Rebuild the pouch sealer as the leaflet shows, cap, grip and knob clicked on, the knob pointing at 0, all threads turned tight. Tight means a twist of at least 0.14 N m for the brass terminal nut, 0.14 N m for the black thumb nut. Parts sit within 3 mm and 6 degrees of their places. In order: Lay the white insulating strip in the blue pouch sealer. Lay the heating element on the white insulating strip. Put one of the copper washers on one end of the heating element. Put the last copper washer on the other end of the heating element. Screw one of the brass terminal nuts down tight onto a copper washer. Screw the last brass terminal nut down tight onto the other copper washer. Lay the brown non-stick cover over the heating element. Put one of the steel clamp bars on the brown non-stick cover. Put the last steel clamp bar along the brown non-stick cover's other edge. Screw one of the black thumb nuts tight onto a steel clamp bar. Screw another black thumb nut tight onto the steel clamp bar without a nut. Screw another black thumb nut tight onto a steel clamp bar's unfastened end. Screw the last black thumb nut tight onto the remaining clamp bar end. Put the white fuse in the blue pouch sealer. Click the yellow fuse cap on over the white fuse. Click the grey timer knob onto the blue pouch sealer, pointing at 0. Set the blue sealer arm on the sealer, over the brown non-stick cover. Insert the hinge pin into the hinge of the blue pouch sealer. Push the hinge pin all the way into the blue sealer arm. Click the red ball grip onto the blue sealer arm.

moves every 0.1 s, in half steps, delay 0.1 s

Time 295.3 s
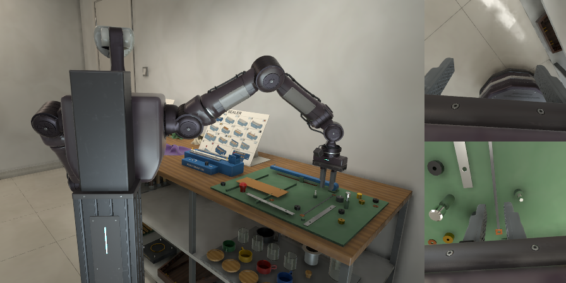C513 R606605498500600500431500572023e540497475 L369649603500600500600500506110e370605516

R460544462
R479544481
R492536493500498500500
R498526497
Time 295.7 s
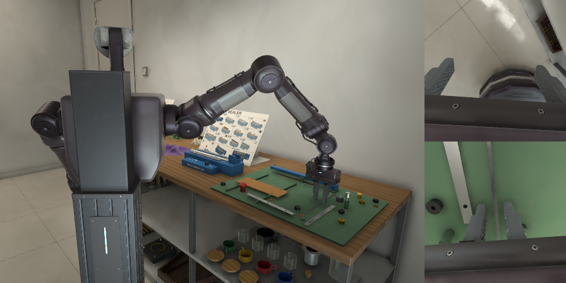C513 R601615493500600500431500572023e540499471 L369649603500600500600500506110e370605516

R499512498
hold
hold
hold
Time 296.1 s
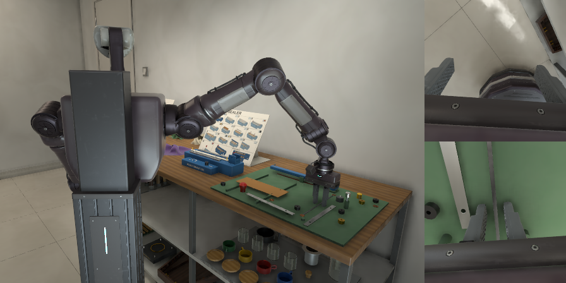C513 R601616493500600500430500572023e541500471 L369649603500600500600500506110e370605516

R497502500500500500494
hold
R497502500500500500494
hold
R498502497500500500494
hold
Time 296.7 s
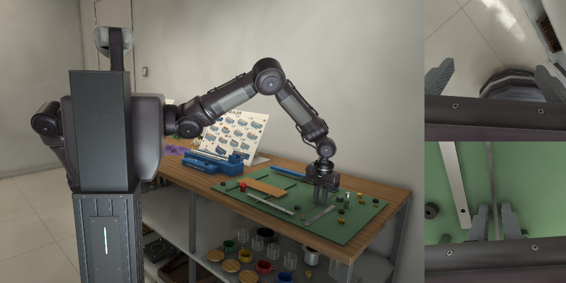C513 R601616493500600500431500572011e541500471 L369649603500600500600500506110e370605516

R499502498500500500496
hold
R499502498500500500497
hold
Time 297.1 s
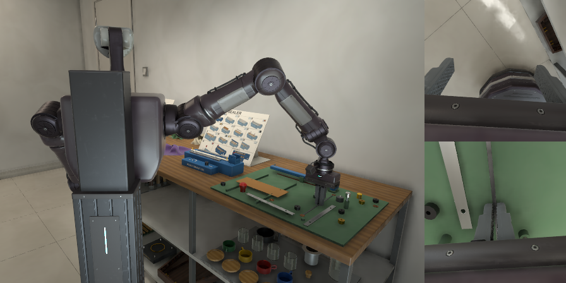C513 R601616493500600500431500572005e541500471 L369649603500600500600500506110e370605516

hold
R499502498500500500504
hold
hold
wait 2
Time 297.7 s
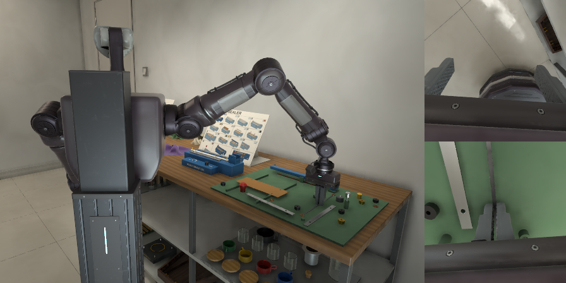C513 R601616493500600500431500572004e541500471 L369649603500600500600500506110e370605516

hold
R499484498
R496464501
R485448511502496499500
R473442524502490499500
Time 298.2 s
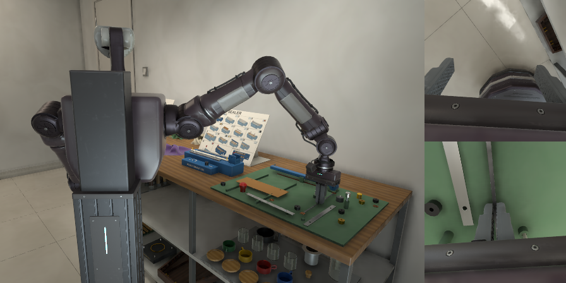C513 R600611494500600500430500572004e538496471 L369649603500600500600500506110e370605516

R457452546500480500500
R441464565500474503500
R433470571498472501500
R433470571500470500500e480478507
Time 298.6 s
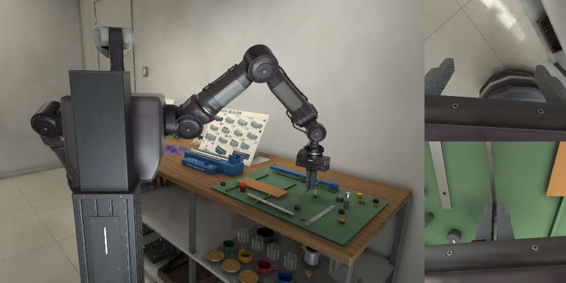C513 R588601507500600499418501558004e532488472 L369649603500600500600500506110e370605516

R433470571501470502500e485484503
R433470571501470502500e496498495
R433472571501470502500e510516483
R433472574501470502500e523530484
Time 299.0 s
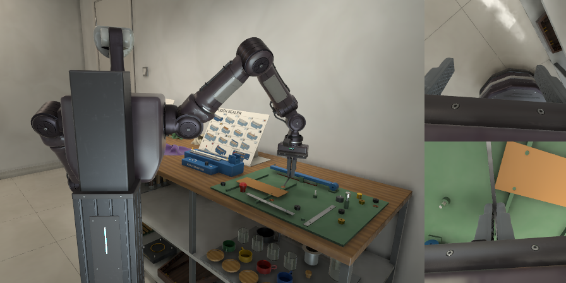C513 R575595521500600500408500540004e531487470 L369649603500600500600500506110e370605516

R434472573500472500500e530536493
R433474574500472500500e525524514
R430476573500470500500e519508533
R430478573500470500500
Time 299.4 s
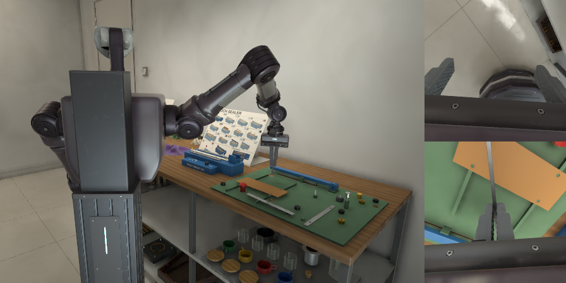C513 R560590537500600500402500519004e535492472 L369649603500600500600500506110e370605516

R430482573501470502500 L499500498
R430486573501470502500
R433488574500470500500
R431490575500470500500
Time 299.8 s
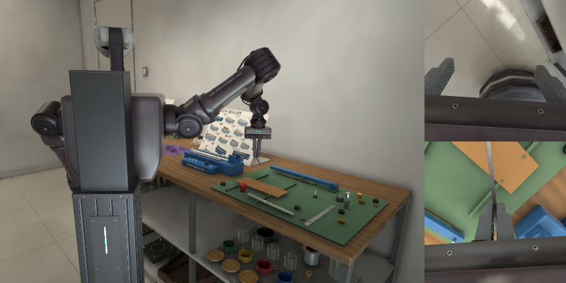C513 R545586554500600500400500495004e538492484 L369649603500600500600500506110e370605516

R430492573501470502500
R431494575501468502500
R431496575503468500500
R429498576503470500500
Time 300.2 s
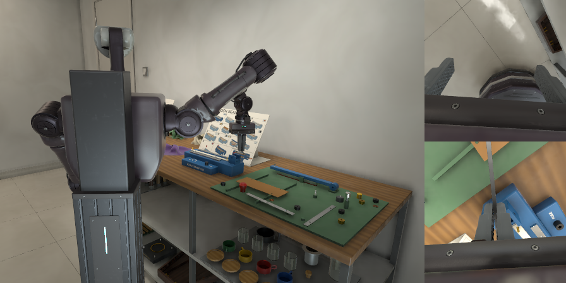C513 R528585573500600500405500469004e536491501 L369649603500600500600500506110e370605516

R429500576501470502500
R428500575500470500500e465500585
R429500576502468499500e474518583
R431502575503468500500e476528582
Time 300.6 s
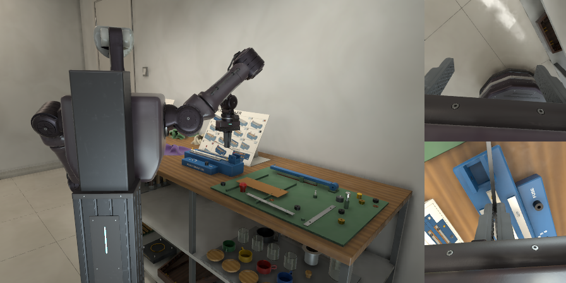C513 R514586587500600499413500450004e528491519 L369649603500600500600500506110e370605516

R433504574501470502500e468530582
R433510571501472502500e463532581
R444528556503478500500e465530568
R463542537502484499500e472526550
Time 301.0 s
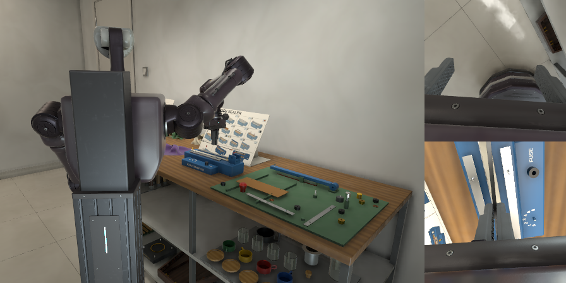C513 R498589605500600500427499431004e521497535 L369649603500600500600500506110e370605516

R483540517
R494530505501496502500
R499516498
hold
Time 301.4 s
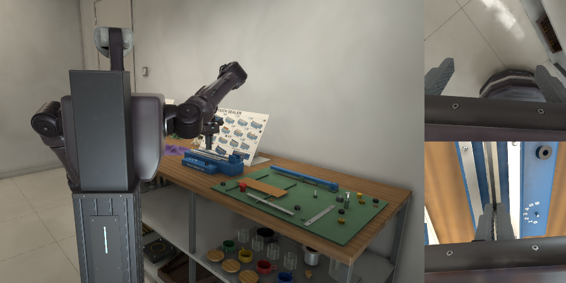C513 R496596607499600500430499428004e520501539 L369649603500600500600500506110e370605516

hold
R498498497503502498500
R499500496504502495500
hold
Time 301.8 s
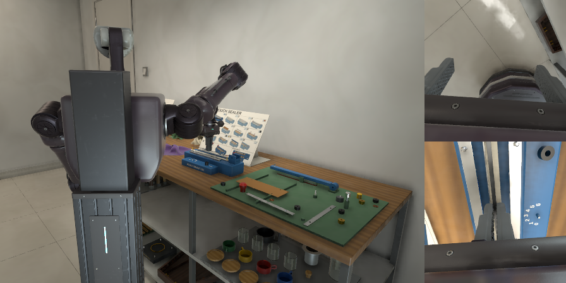C513 R496597607500600501430501429004e520500539 L369649603500600500600500506110e370605516

R499500498502500499500
R499504498
R499510498
R499512498
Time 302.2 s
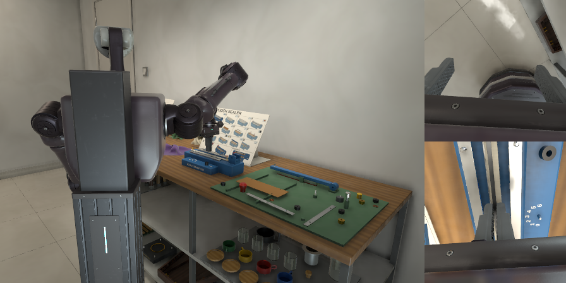C513 R496598607501600502430502429004e520501539 L369649603500600500600500506110e370605516

R499512498
R498514497
R499516496
R500510497
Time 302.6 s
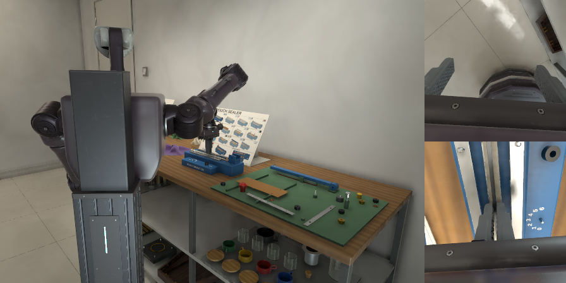C513 R496601607501600502430502429004e520502540 L369649603500600500600500506110e370605516

R499502498
hold
hold
R499500498500500500512
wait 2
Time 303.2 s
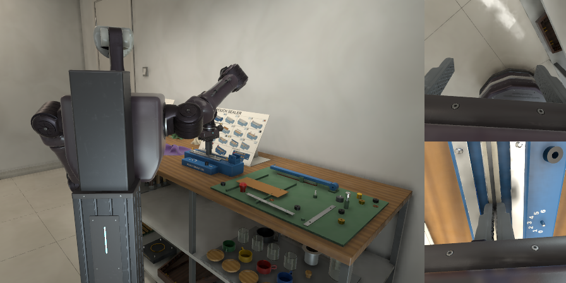C513 R496602607501600502430502429004e520502540 L369649603500600500600500506110e370605516

hold
hold
hold
R498490497
R498474497
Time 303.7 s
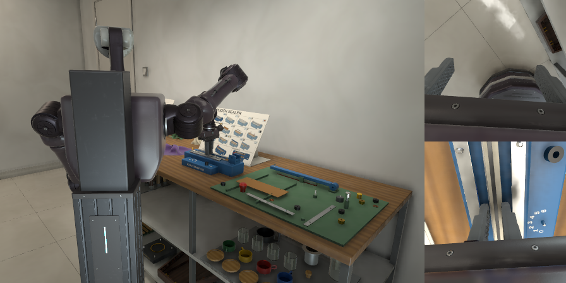C513 R496601607501600502430502429016e520502540 L369649603500600500600500506110e370605516

R501450494
R506432491
R522428479500502500500
R547436463500506500500
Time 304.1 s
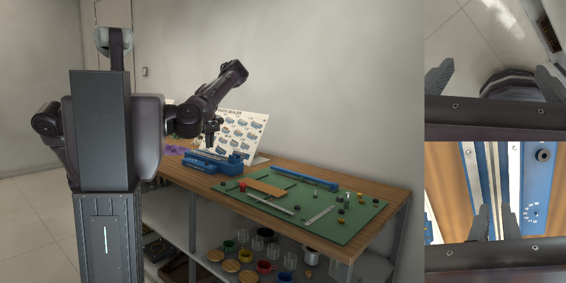C513 R498589605501600502430503429016e521496534 L369649603500600500600500506110e370605516

R568456448500510500500e543496447
R580484437500510500500e553512444
R583504434499510498500e546510441
R583510434499510498500e536502441
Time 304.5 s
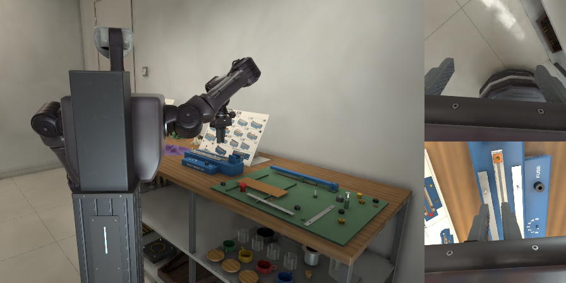C513 R515584593501600502425503434016e533497520 L369649603500600500600500506110e371605516

R583510434500510500500e528496440
R583510434498510501500e525500440
R583510434497510500500e518500443
R583512434499510498500e516504444
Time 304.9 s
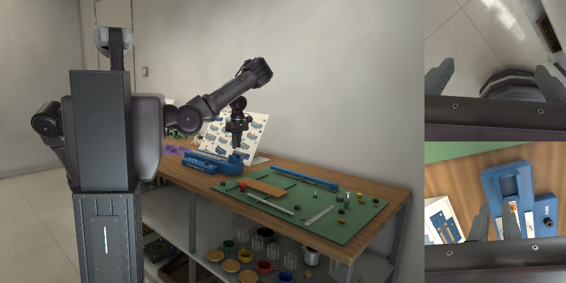C513 R534587579501600502420501440016e539497506 L369649603500600500600500506110e370605516

R583510434499510498500e519510444
R584510432499510498500e517512448
R584512432500510500500e510508453
R583512434500510500500e503504460
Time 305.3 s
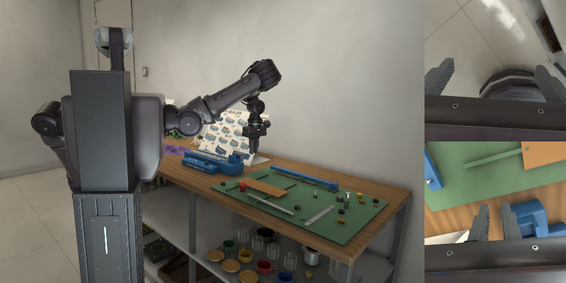C513 R553590566500600502416501446016e543499492 L369649603500600500600500506110e370605516

R583510434499510498500e499500468
R582510433499510498500
R583510434499512498500
R585510433499512498500
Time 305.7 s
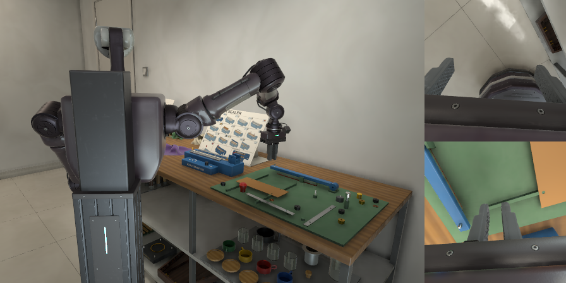C513 R572593552501600501411501454016e543499485 L369649603500600500600500506110e370605516

R585510433500510500500
R583510434500510500500
R583510434499510498500
R583510434499510498500
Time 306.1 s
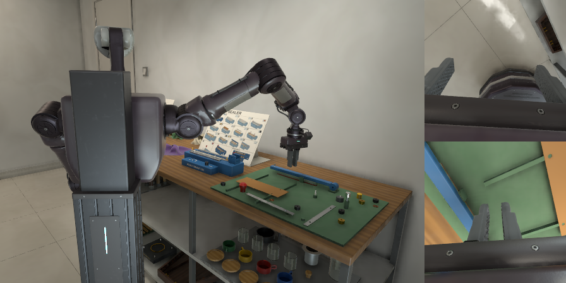C513 R591595538500600501408501461016e543500483 L369649603500600500600500506110e370605516

R583510434500510500500
R581510434500510500500
R582510436499510498500
R582510436499510498500
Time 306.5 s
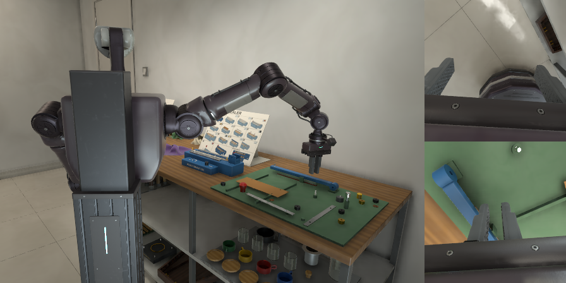C513 R613598523500600500405500469016e546504487 L369649603500600500600500506110e370605516

R577510439500510500500
R566508447500508500500
R551506458499506498500
R540504466
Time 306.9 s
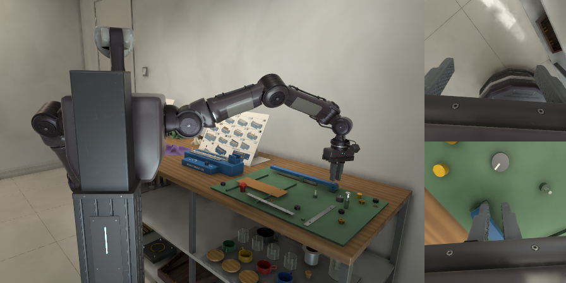C513 R627600512500600500403500474016e549513494 L369649603500600500600500506110e370605516

R525502477500502497500
hold
hold
hold
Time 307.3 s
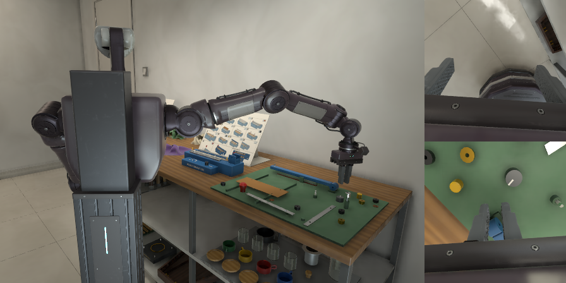C513 R629601511500600500403500475016e550516495 L369649603500600500600500506110e370605516

hold
hold
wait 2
R496498498 B497497500
B489488500
